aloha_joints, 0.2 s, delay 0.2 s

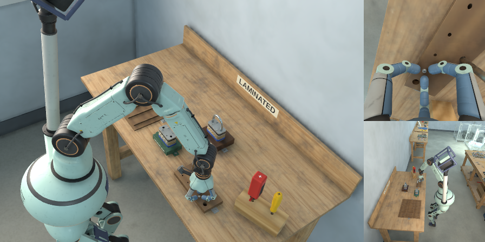R joints 28 31 110 7 33 -48, 393 -226 13, 0 0 -100, 97 24 0, 19, tips 0 -18 133, 15 9 132, -15 9 132. Torso joints 268. Base. Camera -16 -995 1317, 26 65 -71, 94 -33 5
[0.497, 0.540, 1.912, 0.129, 0.568, -0.846, 0.13, 0.000, -0.018, 0.133, 0.015, 0.009, 0.132, -0.015, 0.009, 0.132, 0.268, 0.000, 0.000, 0.000]

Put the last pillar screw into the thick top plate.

[0.496, 0.543, 1.918, 0.130, 0.552, -0.847, 0.09, 0.000, -0.013, 0.132, 0.011, 0.006, 0.132, -0.011, 0.007, 0.132, 0.268, 0.000, 0.000, 0.000]
